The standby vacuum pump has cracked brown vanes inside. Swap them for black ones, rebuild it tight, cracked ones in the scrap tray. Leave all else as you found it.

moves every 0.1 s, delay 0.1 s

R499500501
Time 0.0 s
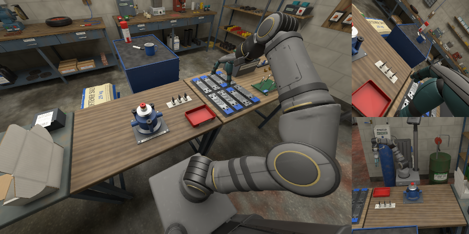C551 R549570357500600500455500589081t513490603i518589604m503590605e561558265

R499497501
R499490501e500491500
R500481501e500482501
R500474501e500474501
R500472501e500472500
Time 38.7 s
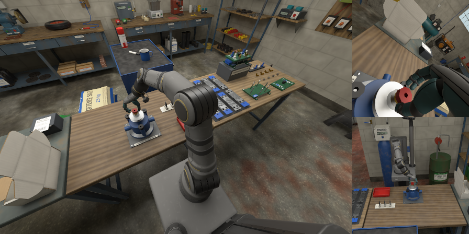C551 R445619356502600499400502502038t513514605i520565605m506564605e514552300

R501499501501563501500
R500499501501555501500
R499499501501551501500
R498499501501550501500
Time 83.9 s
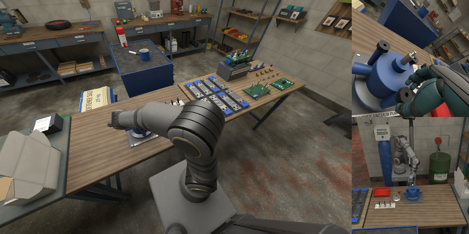C551 R455632340500600499530501595039t513514604i520565606m505565605e510548279

R501500499500577499500
R500500499500564499500t500505500i500494500m500495500
R500500499500541499500t500504500i500494500m500495500
Rt500499500i500494500m500495500
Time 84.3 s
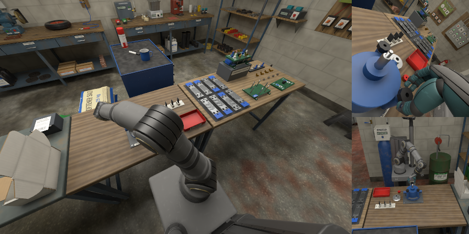C551 R455632339499600500592500540030t512518604i520559606m505561605e492555284

Ri500494500m500495500
Ri499499500m500495500
Rt501505499i499496499m500499499
R500500501500496500500t501512498i499494498m500496498
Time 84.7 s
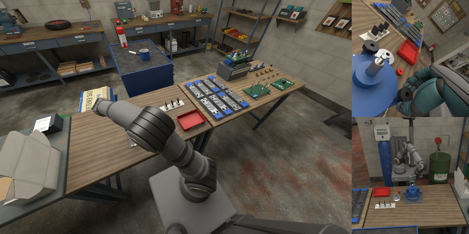C551 R455632339500600500597500524027t512517605i521555606m505556606e489558286

R500500501500475500500t502517496i499491497m500494497
R501499501500452500500t501514497
R501499501500434500500t501514497m500493498
R501499501500426500500i498491498
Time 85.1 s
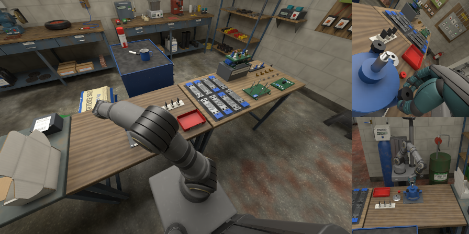C551 R455632339500600500590500544023t513519604i521554605m505556605e492555284

R500499501500423500500t501516497
R500499500500422500500t501517496
R501499500500422500500i499491497
R501499499500424500500m500494497
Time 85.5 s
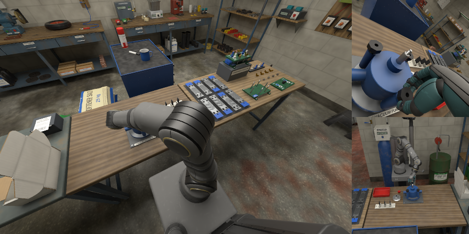C551 R454632340500600500527501596023t513519605i520554606m505555605e510547280

R501499499500432500500
R501499500501442501500e532500505
R501499501501451501500
R501498502501454501500e529505525
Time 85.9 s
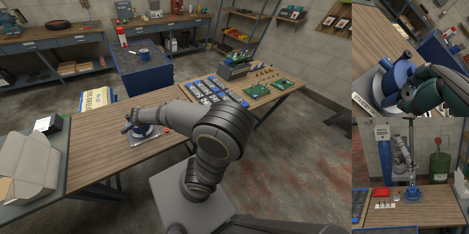C551 R454632339501600499450501587023t513520604i521555606m505556605e525546278

R501497502501453501500
R501498502500452501500
R501499502499447500500
R501500501499438500500
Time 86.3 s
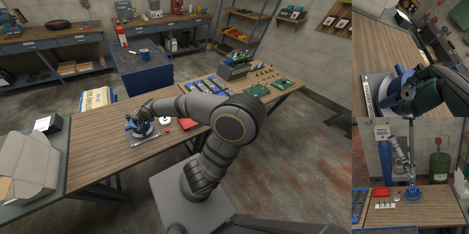C551 R455631339500600501413500549023t513520604i521555606m505556605e536548288

R501500501499430500500
R501501501499425500500
R501501501500423500500
R501501501500422500500
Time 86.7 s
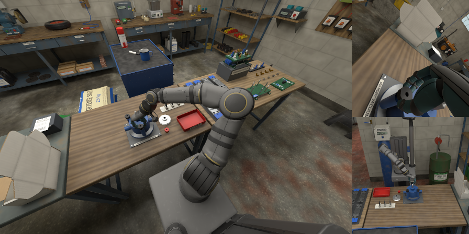C551 R454631339500600500402500478023t513520604i521555606m505556605e548566315

R501500501500422500500t500508498i498494499m500495499
R501500501500422499500t500501500i500499500m500499500
R501500501500434499500t500499500i500501500m500501500
Rt500499500i500502500m500502500
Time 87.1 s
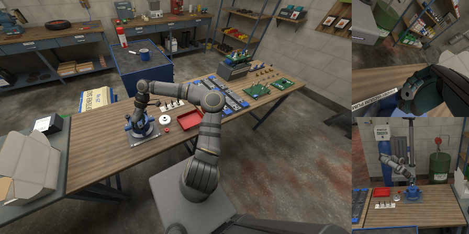C551 R454632339500600501454500411024t513519604i521555606m505556605e535582332

R501499501500491499500t499498500i500502500m500503500
R501498501500525500500t500498500i500502500m500503500
R501498501500550500500t499494500i500509499m500507500
R501498500500565500500t500496500i499507499m500505500e552470474
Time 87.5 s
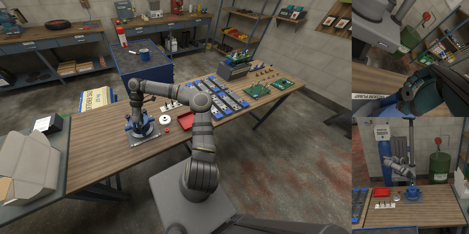C551 R455632339501600501478501402029t513517605i521558606m505559605e529585334

R501499500500571500500m500504500
R500499500500574501500i499501500
R500499501499575501500
R500499501499575502500
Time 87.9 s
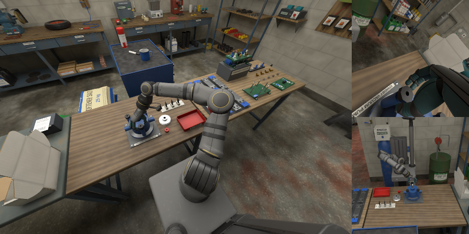C551 R454632339501600501424502435039t513514605i521565605m505564605e544574324

R501499501500573501500t499500500
R501500500500568501500
R501502501500564501500e449454416
R501504501500558501500t500501500e450471432
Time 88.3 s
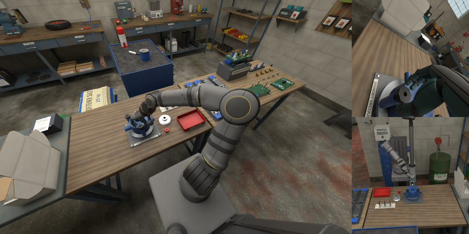C551 R454630339501600500403501523039t513513605i520565605m505565605e543554299

R501506500499553500500e457484451
R500506500499550500500
R500504500499555501500
R499501501500562501500
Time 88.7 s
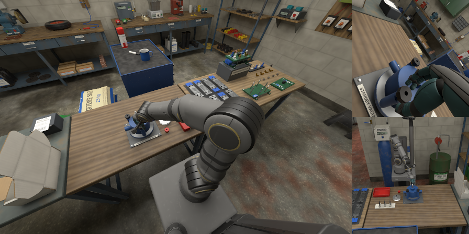C551 R455632339501600500434501575038t513514605i520565605m505565605e528546280

R499499502501569501500
R499498503502573501500
R500498502502574501500
R500499500502575500500t500501500i500499500m500499500
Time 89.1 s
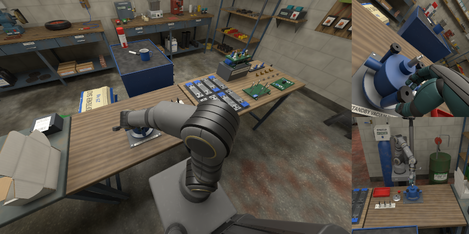C551 R455632339500600498501502600038t513514605i520565605m505565605e516546279

R501500499501575500500t500505500i500495500m500495500
R500500499500574500500i500495500
R500500499500557500500t500505500i500494500m500495500
R500500499500534499500t500500499i500494500m500495500
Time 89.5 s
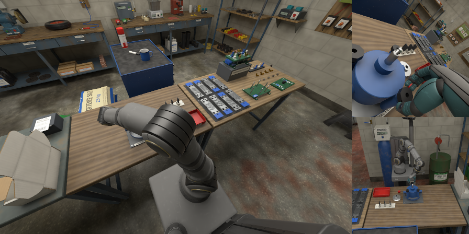C551 R455632339499600500576501566032t513517605i520561605m505561605e497552281

R501500500500515499500t500499500i500494500m500495500
Ri500494500m500495500
Rt500502500i500498500m500499500
Rt501509499i499497499m500498499
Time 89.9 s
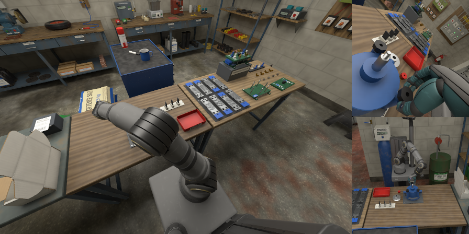C551 R455632339500600500592500540027t512517605i520556606m505556606e491556283

R500499500500493501500t501515497i499494498m500495498
R501499501500472501500t501516496i498492497m500493497
R501499501500450500500
R501499501500434500500t501516496i498490497m500491497
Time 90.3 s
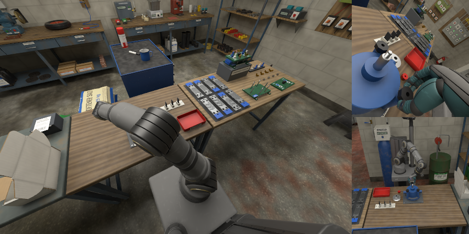C551 R455632339500600500588500548023t513520604i520555605m505556605e493555282

R501499501500428500500
R501499500500425500500i499491498
R501499500500425500500
R501499499500427500500
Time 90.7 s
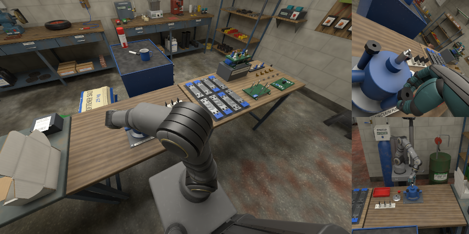C551 R455632340499600500531501595023t513519605i520554605m505555605e509548279

R501499499500430500500
R501499500501438500500e536500503
R501499501501446501500
R501498501501451501500t499516496i499490497e528504521
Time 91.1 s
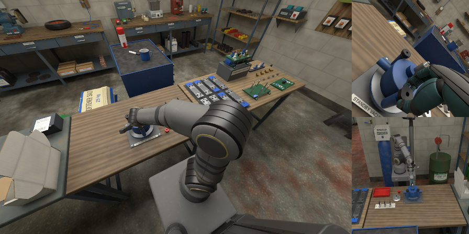C551 R454632339501600498454502589023t514520604i520555606m506556605e524546278

R501497502501452501500
R501498501501449501500
R501499501500446501500
R501500501499439500500
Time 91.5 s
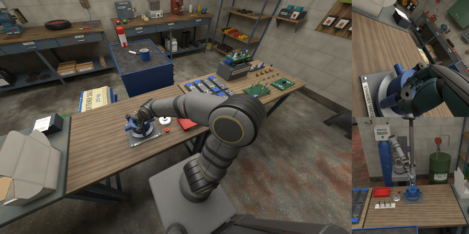C551 R455631339501600500418500557023t513520605i521555606m506556606e535548287

R501500501499433499500
R501501501499428499500
R501501501500426500500
R501500501500425500500
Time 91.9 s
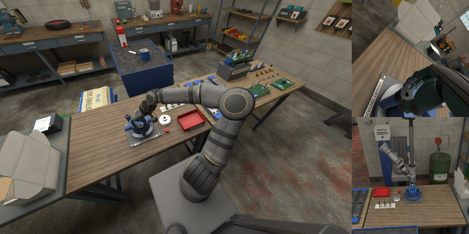C551 R454631339501600500402501482023t513520605i521555606m506556606e547564313

R501500501499425500500t499512497i498493498m499493497
R501500501499425499500t500504499i499498499m500498499
R501500501499429499500t500499500i500501500m500501500
R501500501500450499500t500499500i500501500m500502500
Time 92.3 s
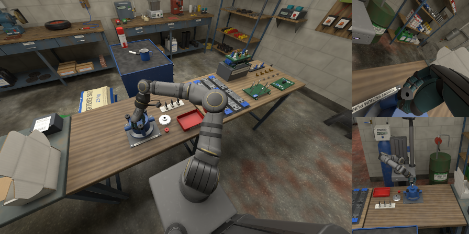C551 R454632339500600501448500414023t513520605i521555606m505556605e536581331

R501500501500478500500t499498500i500502500m500502500
R501499501500513500500t499498500i500502500m500502500
R501498501500541500500t499495500i500507500m500506500
R501498501500560500500t500495500i500509500m500507500
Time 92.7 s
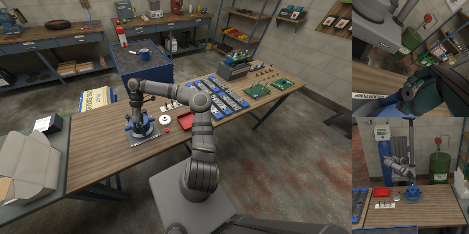C551 R455632339500600500482500402028t513517605i521558606m505558605e528585334

R501498500500570500500t500497500i499506500m500505500
R500499500499574500500
R500499500499576501500
R500499501499576501500t500501500i500499500
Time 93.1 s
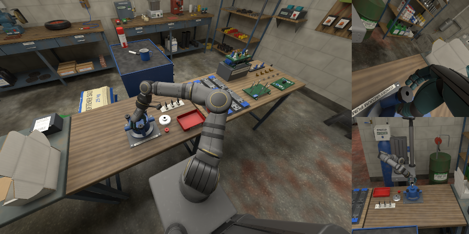C551 R454631339501600501422501437039t513513605i520565606m505565606e543575325

R501499501500575501500
R501500501500571501500
R501501501500567501500e452450413
R501503501500561501500e449466426
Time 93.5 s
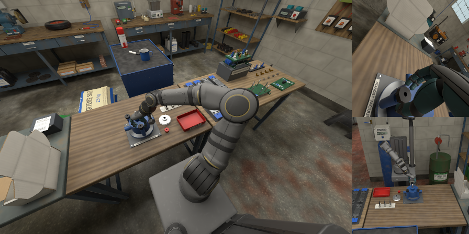C551 R454630339501600500401501516038t513514605i520565606m505565606e544555302

R501506500499555500500
R501507500499551500500
R500505500499552501500
R499502501500558501500
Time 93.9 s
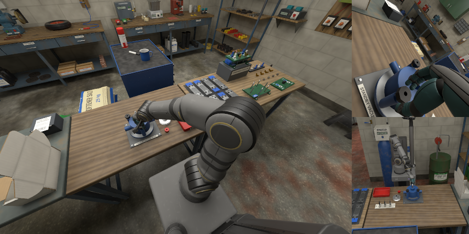C551 R455631339501600500431501573038t513514605i520565606m505565606e529546281

R499499502501566501500t500505500i500494500m500495500
R499498502501571501500i500493500
R499498501502565501500t500505500i500493500m500494500
R500499500502545501500t500505500i500493500m500494500
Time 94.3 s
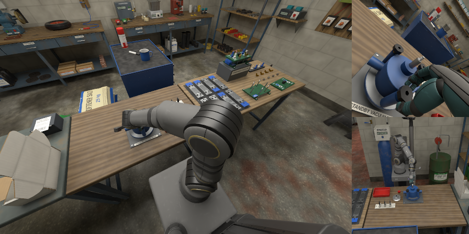C551 R455632339501600499494502600031t513517605i520560606m505561606e518546278

Rt500500499i500493500m500494500
Rt501500500i500497500m500494500
Rt501504499i499496499m500498499
Rt501512498i499494498m500497498
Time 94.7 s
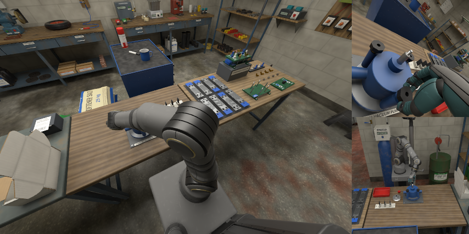C551 R455632339500600500532500595026t512517605i521555606m505556606e509548279

R500500500499499500500t502518496i498491497m500494497
R500499501499483500500t502519495i498490497m500492497
R500499501499462500500i498489497
R501499501500444500500
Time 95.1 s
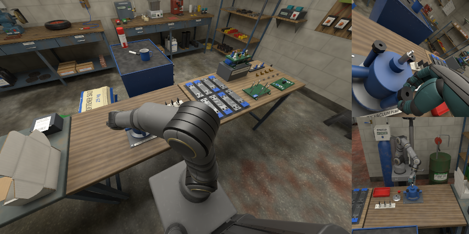C551 R455632339500600500524500597023t512520604i520555606m506556605e510548279

R501499500500436500500
R501499500500438500500m499493497
R501499500501445501500e530500504
R501499501501450501500
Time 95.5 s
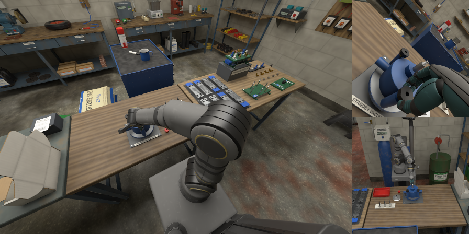C551 R455632339501600499458502591023t513520604i521555606m505556605e523546278

R501498501501452501500e529505524
R501498502501453501500
R500498501500451501500
R500499501499445500500e550534573
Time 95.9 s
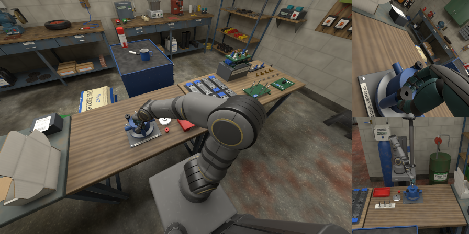C551 R455631339500600501417500556023t513520604i521556606m505556605e532547283

R500500500499439500500t500517496i498488496
R500501500499434499500
R501503500500432499500
R501504500500431499500
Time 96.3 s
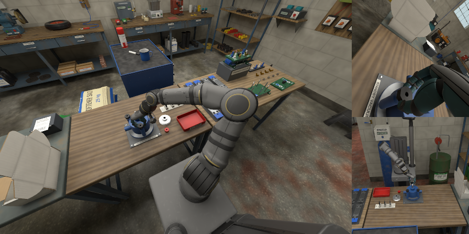C551 R454630339500600500400500491023t512519605i520555606m505555605e547560308

R501503501500435500500
R502500501499453500500
R501498500499474500500
R501497500
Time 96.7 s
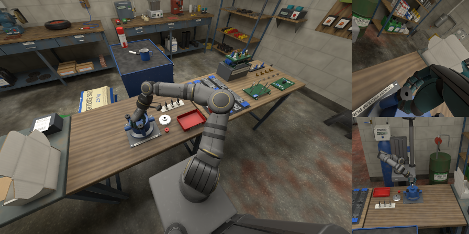C551 R454631339500600500427500432023t511520605i521555606m505555605e543577326

R501497500500497500500t502515496i498490497m500494498
Rt501512497i498491497m500496498
hold
Rm500496499
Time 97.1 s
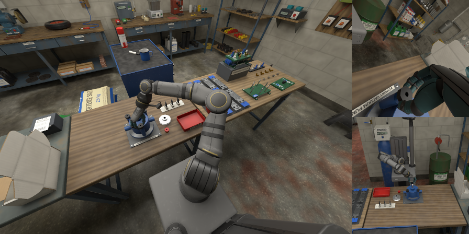C551 R454630339500600500430500428023t511520605i520555606m505555605e542578328

Rt502513497
hold
hold
hold
hold
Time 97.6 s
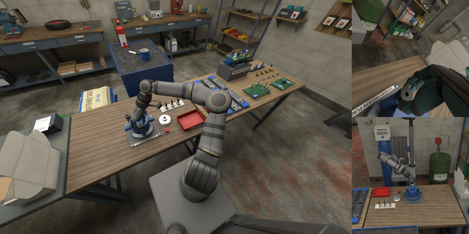C551 R454630339500600500430500429023t511520604i520555606m505556605e542578328

R500489499500506500500
R499480497500514500500
R497479494501533500500
R495486489500551500500
R493495487500564500500
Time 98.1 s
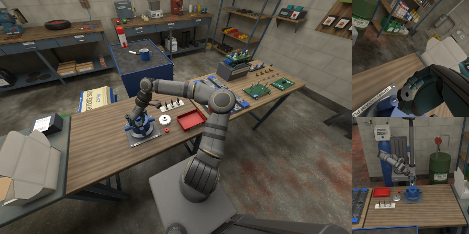C551 R454626338500600500420500439023t511520604i520555606m505556605e544574324

R493502485500569500500t502514496m500495498
R493507486500567501500t503516496i499490497m500494498
R494511487500563501500t503518496i499489497m500493498
R494513488500558500500e457467427
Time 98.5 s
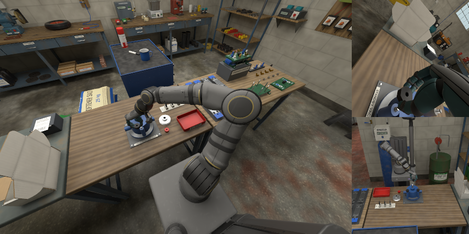C551 R452624334501600501400501508023t511520604i520555606m505555605e545555301

R494516489499554500500i498489497
R494516488499551500500
R493516487499551501500
R492516486500555501500
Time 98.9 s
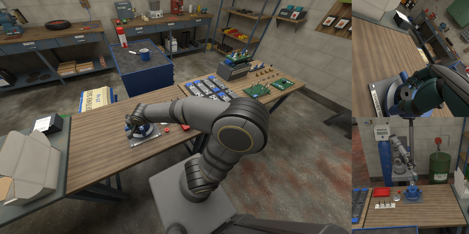C551 R450629330502600500424501565023t512520605i521555606m505555605e532546280

R490517485500560501500
R488521482501566501500
R486527478501567501500
R484538470501558501500
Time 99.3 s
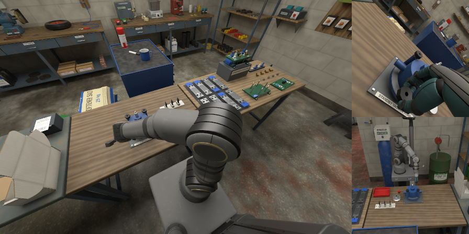C551 R447635325502600498479502598023t512520605i521555606m505555605e517546277

R482548465501545500500e431524493
R484551467501528500500
R487548473
R492539483
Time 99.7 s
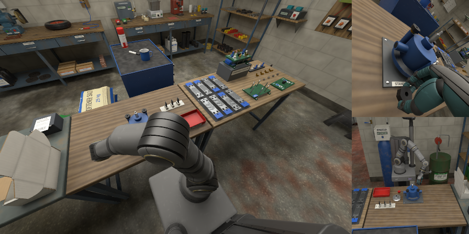C551 R442649314501600498534501594023t512520605i521555606m505555605e495553276

R496528491t502512497i498492498m500496498
R499517497t500504499i499498499m500499499
Rt500499500i500501500m500501500
Rt500499500i500501500m500501500
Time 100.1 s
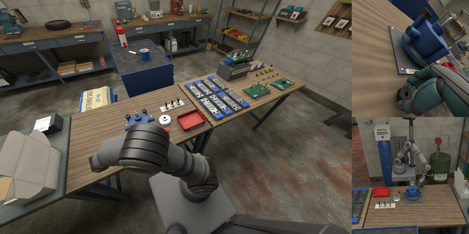C551 R440659310501600499539501592024t512519605i521556606m505555605e487558274

Rt500498500i500502500m500502500
Rt500498500i500502500m500503500
Rt500495499i500508499m500506500
Rt501495499m500507500
